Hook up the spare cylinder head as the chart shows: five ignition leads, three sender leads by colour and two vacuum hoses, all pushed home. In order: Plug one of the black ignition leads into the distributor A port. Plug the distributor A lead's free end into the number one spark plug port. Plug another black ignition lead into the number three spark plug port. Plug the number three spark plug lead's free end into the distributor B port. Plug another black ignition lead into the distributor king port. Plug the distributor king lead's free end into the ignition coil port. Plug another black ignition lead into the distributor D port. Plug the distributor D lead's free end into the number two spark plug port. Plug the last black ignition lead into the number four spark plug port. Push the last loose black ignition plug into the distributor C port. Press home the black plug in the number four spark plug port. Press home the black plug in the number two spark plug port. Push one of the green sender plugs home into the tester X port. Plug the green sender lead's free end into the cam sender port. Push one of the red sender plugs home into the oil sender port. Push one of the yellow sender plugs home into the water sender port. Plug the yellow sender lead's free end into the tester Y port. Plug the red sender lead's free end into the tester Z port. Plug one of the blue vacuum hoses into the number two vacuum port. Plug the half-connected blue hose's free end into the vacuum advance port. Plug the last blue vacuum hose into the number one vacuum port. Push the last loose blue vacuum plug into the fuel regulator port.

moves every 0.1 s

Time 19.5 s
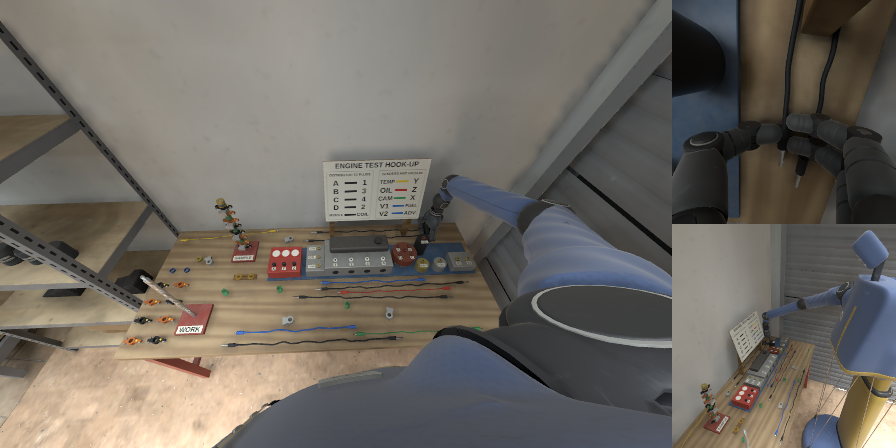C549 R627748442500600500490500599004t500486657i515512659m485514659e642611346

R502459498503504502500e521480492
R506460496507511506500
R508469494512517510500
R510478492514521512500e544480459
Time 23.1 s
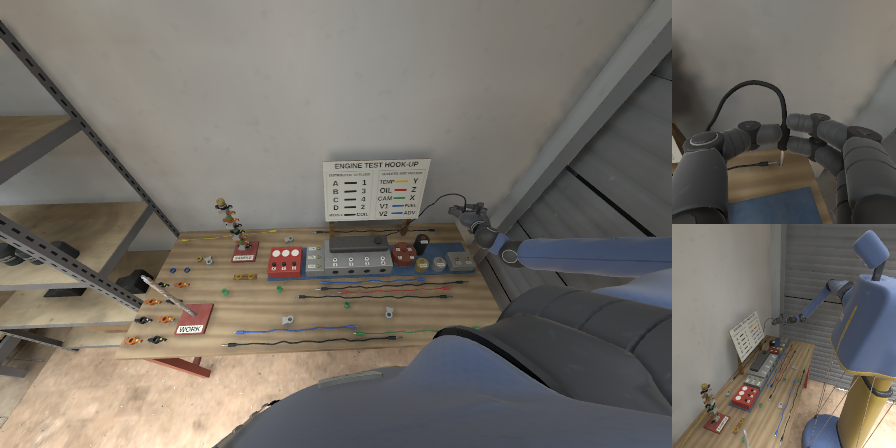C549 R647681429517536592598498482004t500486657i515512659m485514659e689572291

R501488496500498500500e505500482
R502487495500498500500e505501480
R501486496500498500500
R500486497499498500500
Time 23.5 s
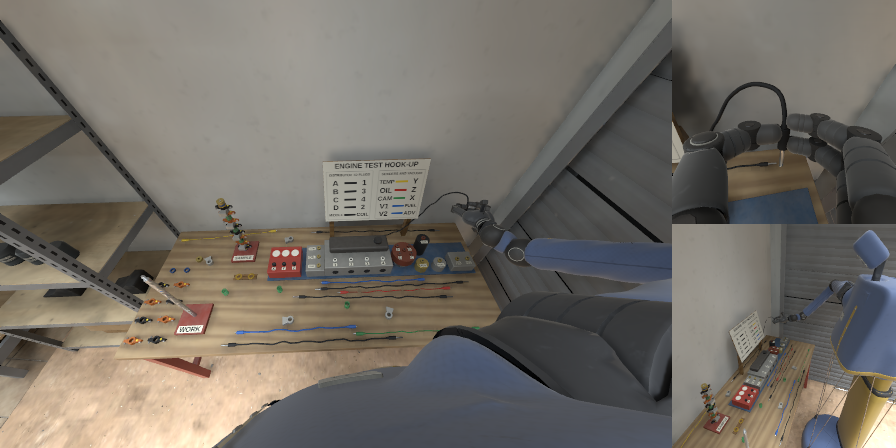C549 R648677428515536592599498484004t500486657i515512659m485514659e691573283

R500486497499497500500
R501486496e503512472
R501487496500498501500
R501486496500497501500
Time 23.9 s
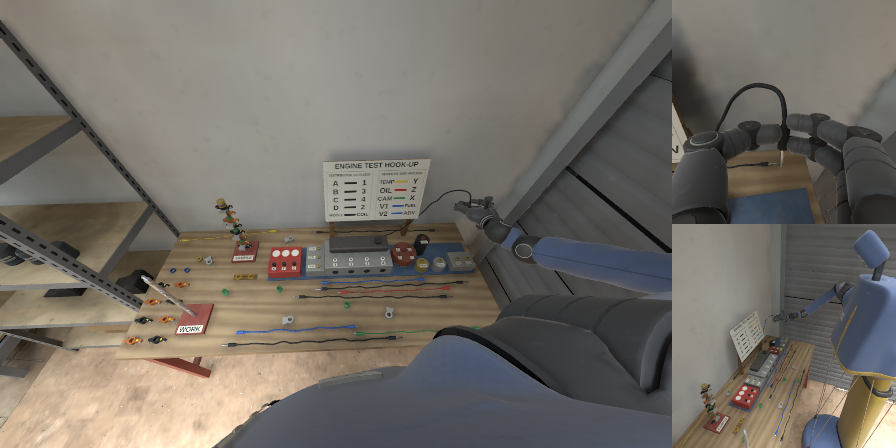C549 R648672427513538592599498487004t500486657i515512659m485514659e692577271

R501487496499497500500
R501487496499497500500
R502478495499496500500
R504462491498493500500e501509456
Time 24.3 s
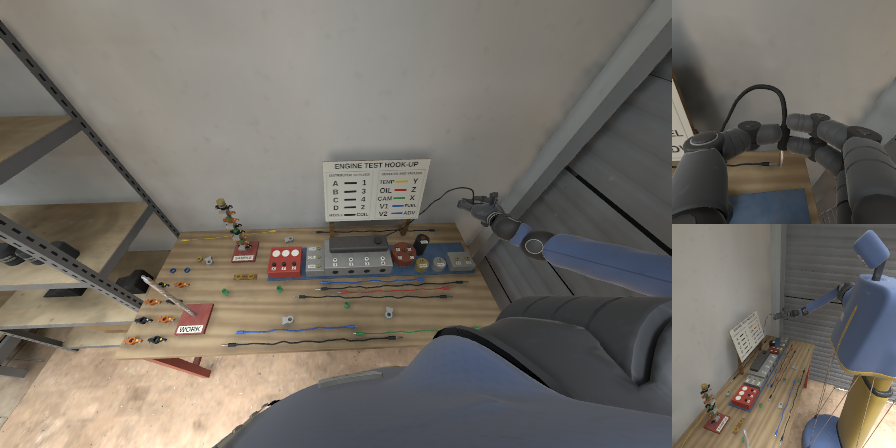C549 R649666426508539592600498493004t500486657i515512659m485514659e693579262

R506449488496490500500e499513445
R508442486496489500500e494524446
R507438487496488500500e489536455
R507438487495488500500e486543469
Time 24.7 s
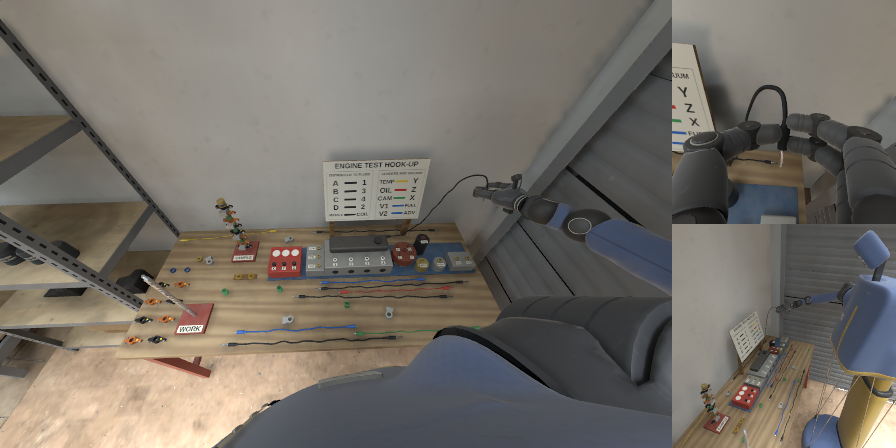C549 R652643422494543590600497507004t500486657i515512659m485514659e691588241

R508437487495488500500e485544486
R507439485495488501500e486541501
R506441482495488501500e493522509
R505446474495488500500
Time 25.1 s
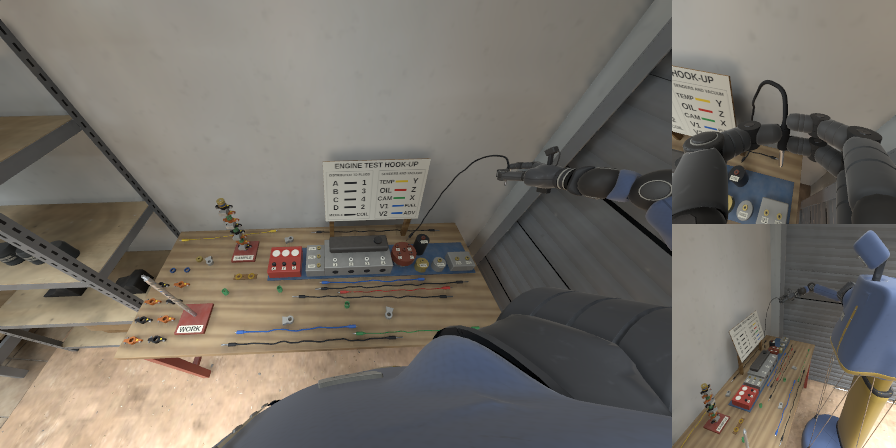C549 R655619415480549585597499524004t500486657i515512659m485514659e685604237

R504451464495489500500
R501462452496491500500e501489480
R499474444497493500500e496497469
R498485439497494499500e492501460
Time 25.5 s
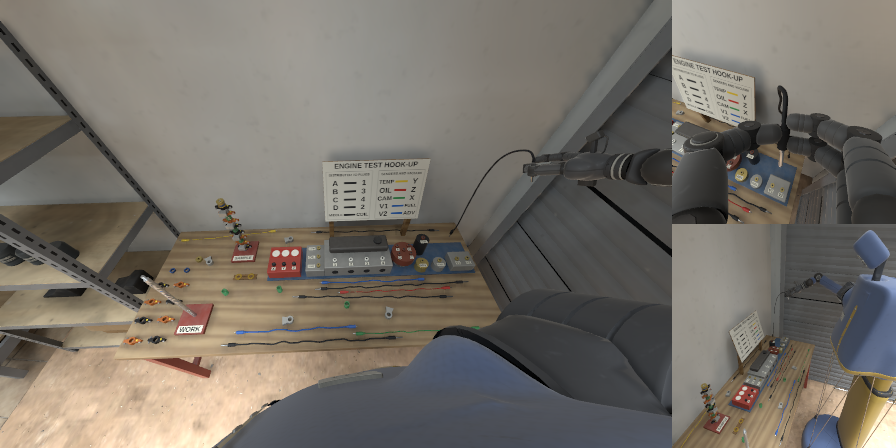C549 R656604399471553580594500535004t500486657i515512659m485514659e685601228

R497493438e487506456
R496497437498496500500e484507453
R496498438498496500500e482507453
R496498438498496500500e480505452
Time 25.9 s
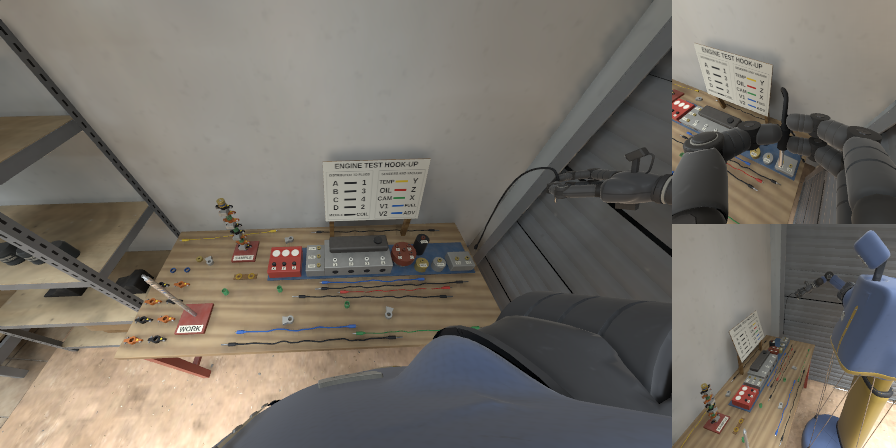C549 R655601369467555576592499540004t500486657i515512659m485514659e678604208

R496498438498497500500
R496498438498497499500
R496498438498496499500
R496498439498496500500
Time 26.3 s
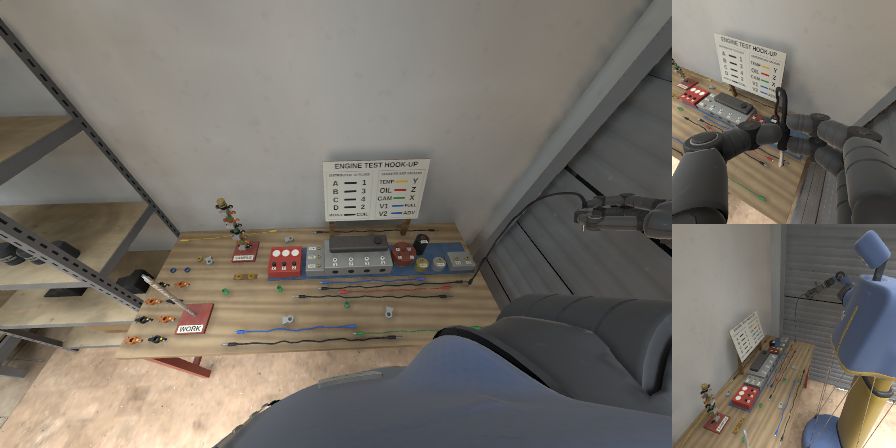C549 R654601343466558574590499543004t500486657i515512660m485514659e667606187

R496498439498496500500
R496499439498496500500
R495501440498496501500e467487452
R492509442500494503500e461493453
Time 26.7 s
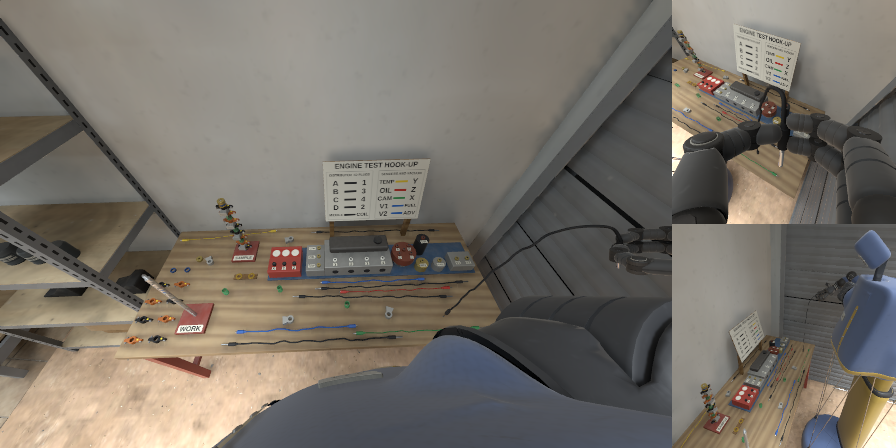C549 R653601317463559571589500546004t500486657i515512660m485514659e653604166

R488519447503491505500e457506460
R484536462508488508500
R480549480511485511500
R478558497513484514500e482519496
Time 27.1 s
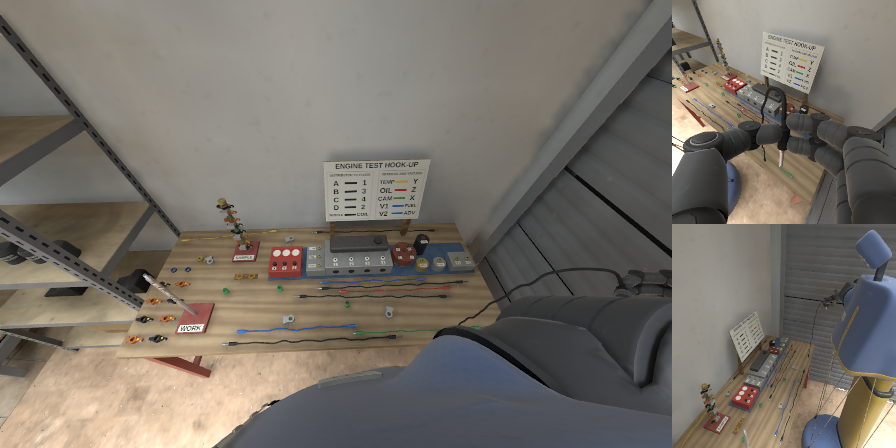C549 R649611301450550571582502557004t500486657i515512660m485514659e635613155

R477560507514484514500e495513504
R476560510514485514500
R474560512514485513500
R471558515513487512500e523506524
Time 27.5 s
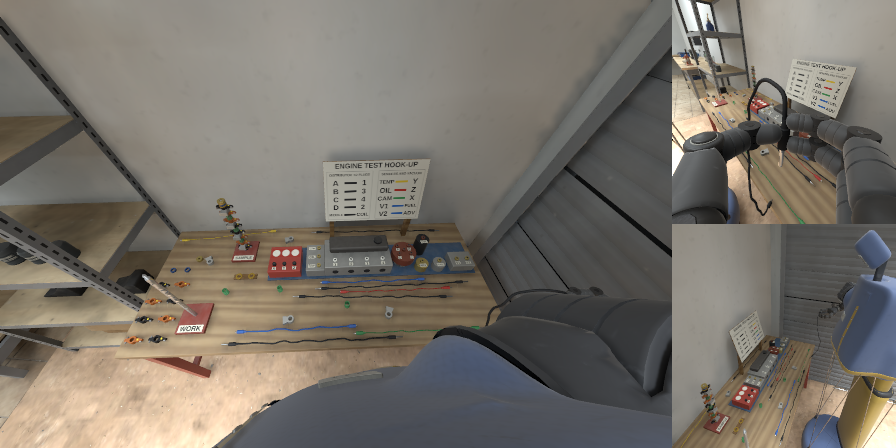C549 R637639303424518563564503577004t500486657i515512660m485514659e634622160

R470554516511489511500e526502525
R479535510506493506500
R490513504
R497500500500500499500
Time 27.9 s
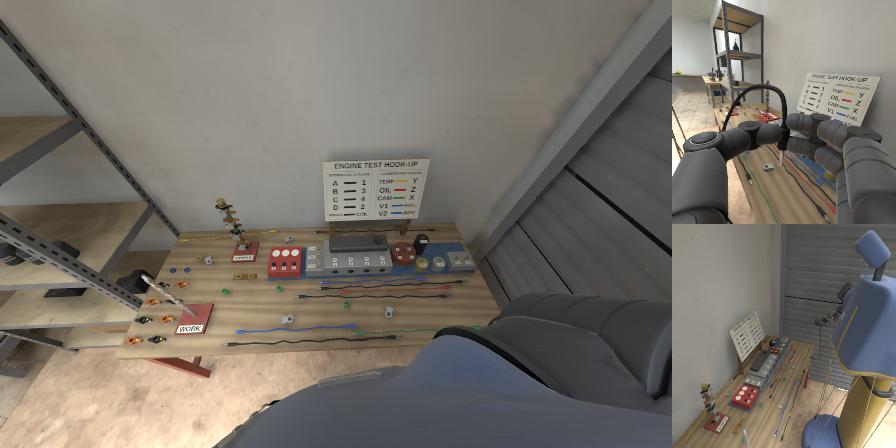C549 R629654306417503555555500583004t500486657i515512659m485514659e640623166

hold
hold
hold
hold
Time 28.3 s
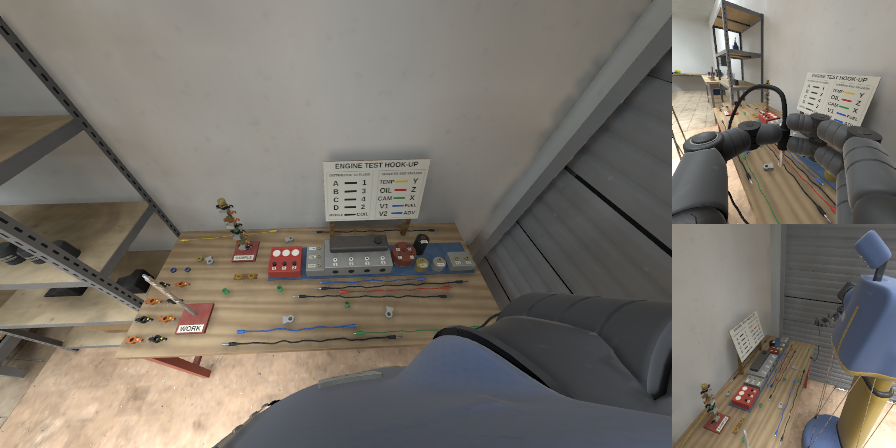C549 R629654307417503556556500583004t500486657i515512659m485514659e640623166

R498499502
R498500503
R498500503
hold
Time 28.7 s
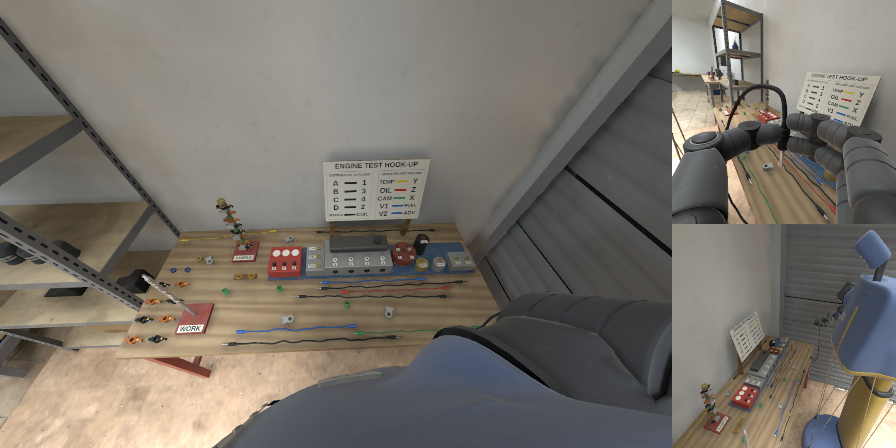C549 R629654307417503556556500583004t500486657i515512659m485514659e640624167

hold
hold
hold
Re509489500
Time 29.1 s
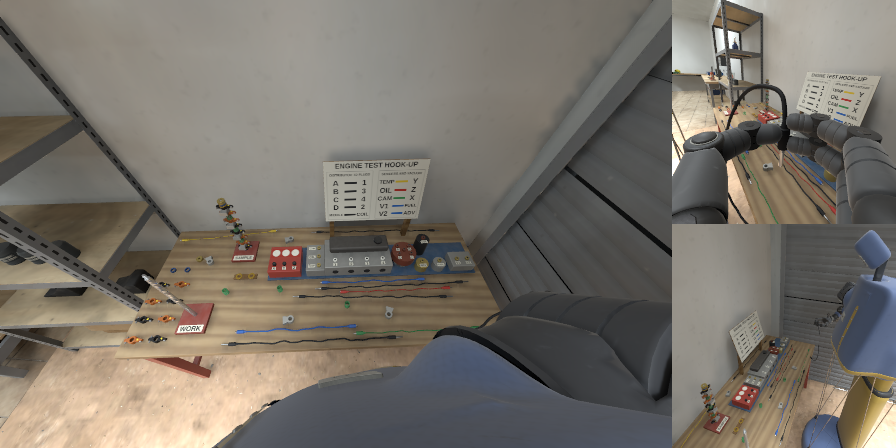C549 R629654307417503556556500583004t500486657i515512659m485514659e640624167

Re513481498
Re514479498
Re513481499
R490502505499502500500e496504499
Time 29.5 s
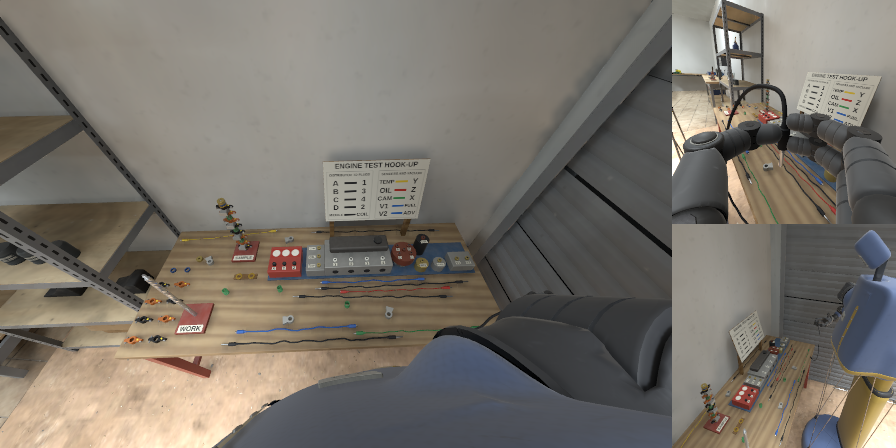C549 R629654307417503555555500583004t500486657i515512659m485514659e645616165

R477507512500505500500e476529498
R468511518500507500500
R462513521500508500500
R454516525500510500500
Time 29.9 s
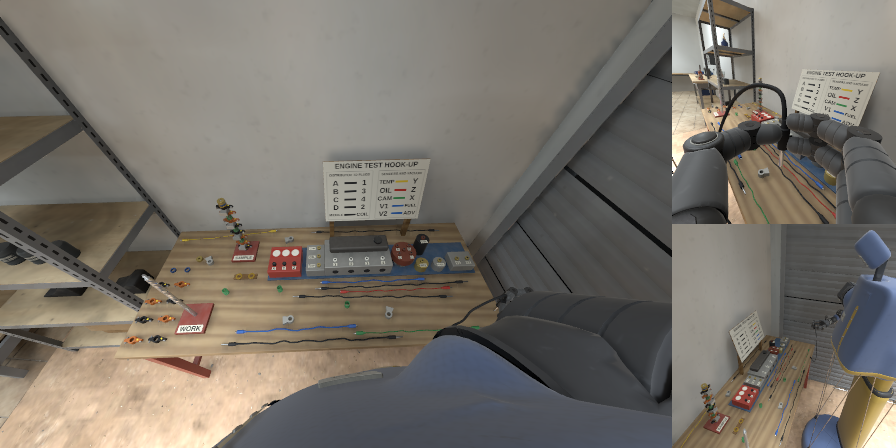C549 R618658314422503562562500578004t500486657i515512659m485514659e631629163

R447519530500512500500
R443520532500513500500
R442520533500513500500
R442519533500513500500
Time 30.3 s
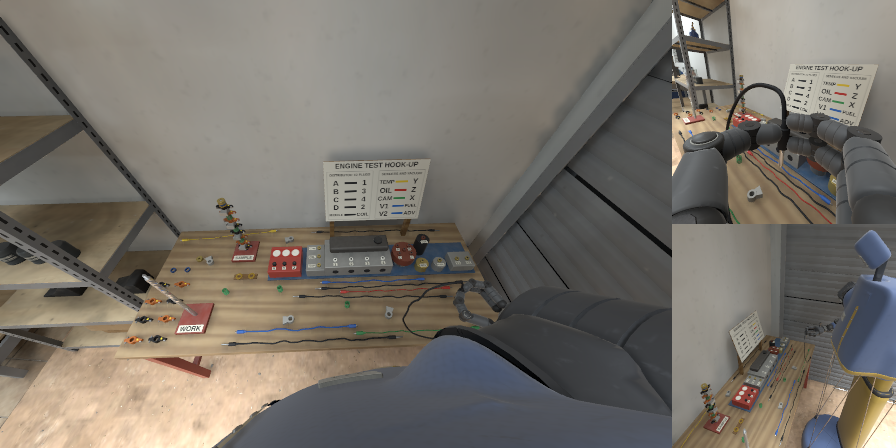C549 R598666325431502573573500569004t500486657i515512659m485514659e606648163

R442519533500513500500
R441518532499513499500
R441518532499513499500e452515501
R441518533500513500500e479502496
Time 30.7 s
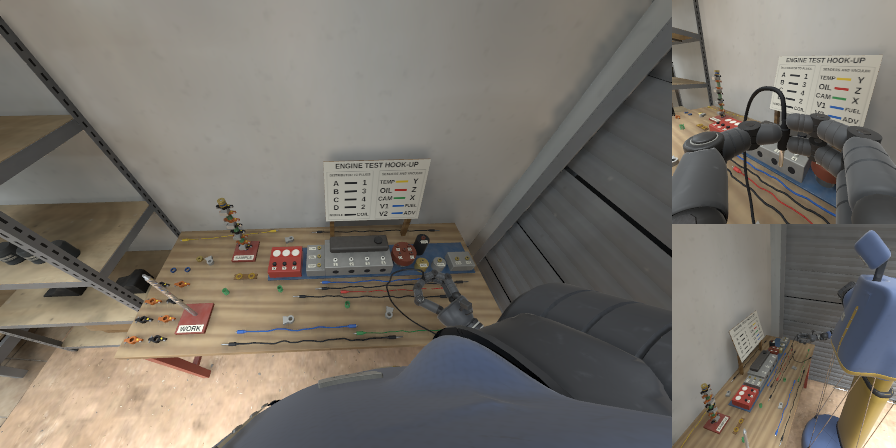C549 R572674341447502585585500553004t500486657i515512659m485514659e581660165

R442519532500513500500e496499498
R442519532499513500500e498504504
R441519532499513500500e496511512
R450516525499511499500e486513513
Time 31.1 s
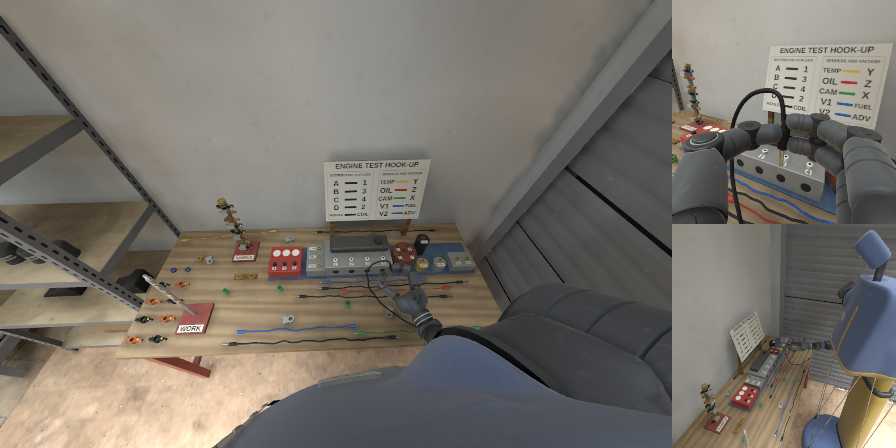C549 R552681354461501592592501539004t500486657i515512659m485514660e579662168

R472509512e486508507
R491503503e494502502
Re501500500
hold
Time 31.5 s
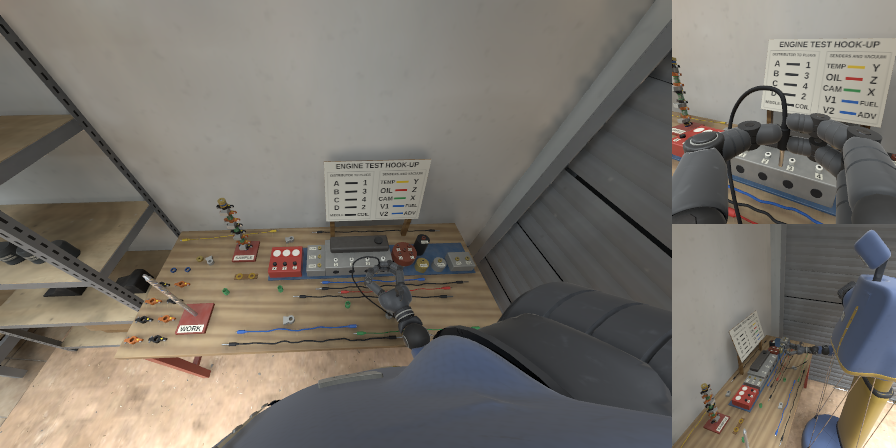C549 R543685359468502595595500532004t500486657i515512659m485514660e576664169

hold
hold
hold
R498500499
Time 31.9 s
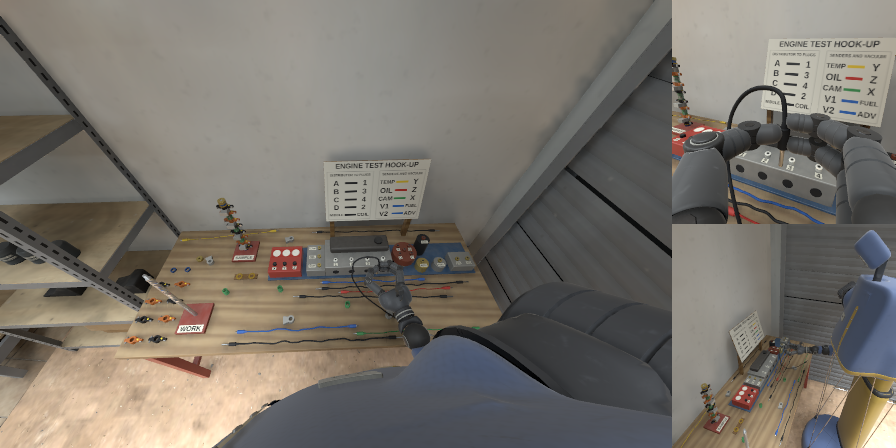C549 R543685359468502595595500532004t500486657i515512659m485514660e576664169

R498500498
R498499499
hold
hold
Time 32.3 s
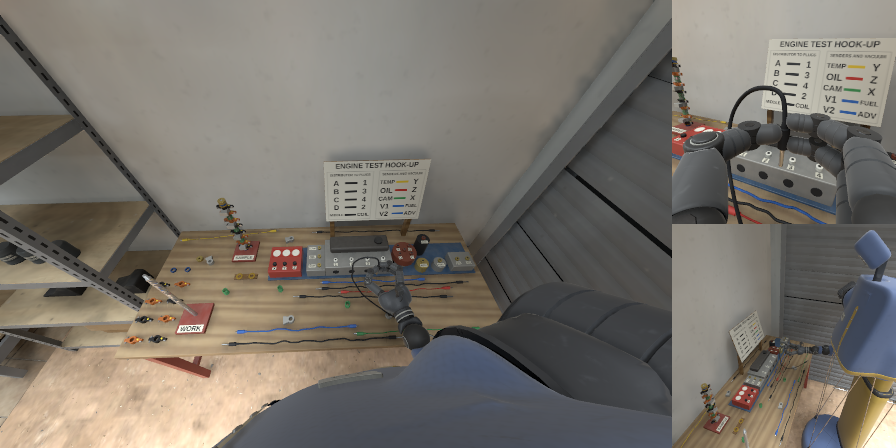C549 R542685358468502595595500532004t500486657i515512659m485514660e576664169

hold
hold
hold
hold
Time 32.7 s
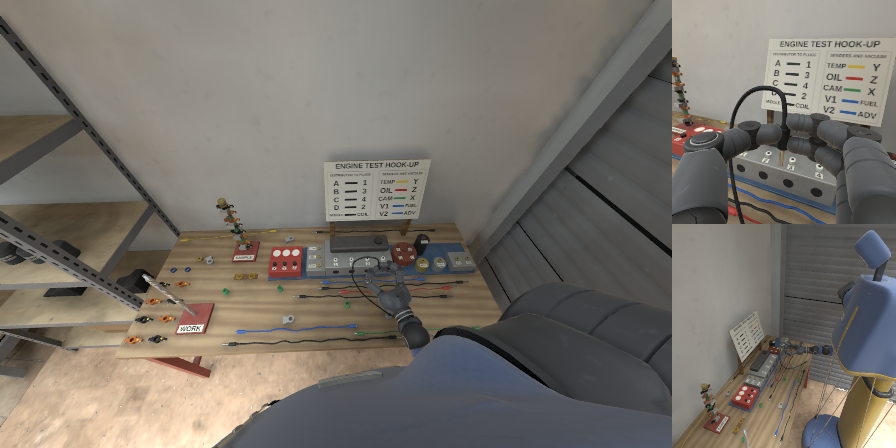C549 R542685358468502595595500532004t500486657i515512659m485514660e576664169

hold
hold
hold
hold
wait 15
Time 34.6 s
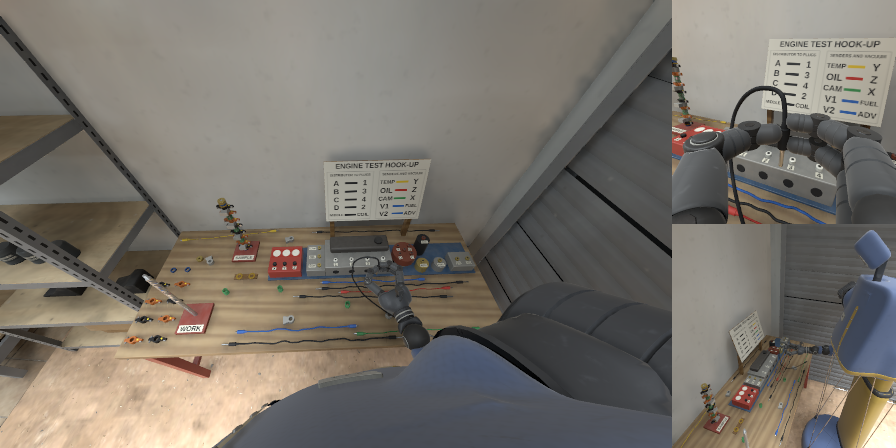C549 R542685358468502595595500532004t500486657i515512659m485514660e576664169

hold
hold
hold
hold
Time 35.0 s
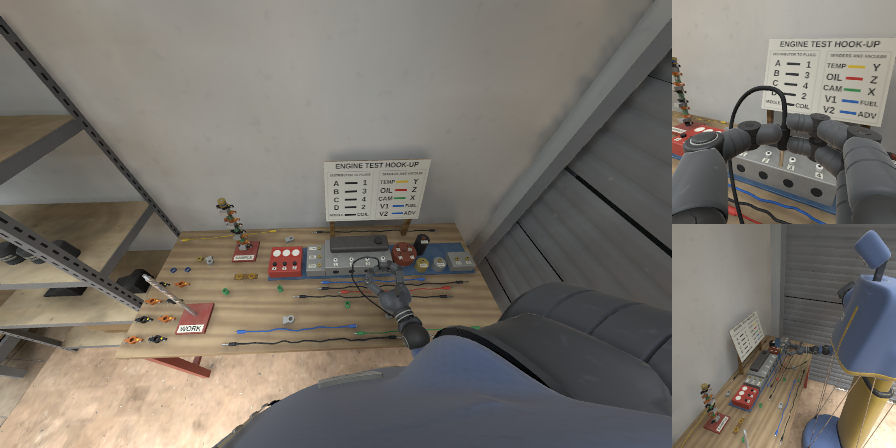C549 R542685358468502595595500532004t500486657i515512659m485514660e576664169

R499489500
R500477500
R504465501500499500500
R511458504499497500500
